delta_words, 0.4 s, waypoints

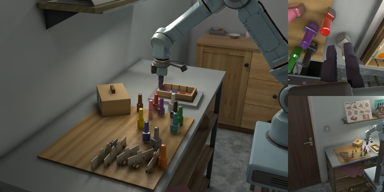R 81 512 1257, 0 100 0, -6 0 100, 12. Base. Camera 634, 1 41 91, 100 -2 0

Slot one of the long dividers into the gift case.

R left 75 near 140 ccw 27 B500500500
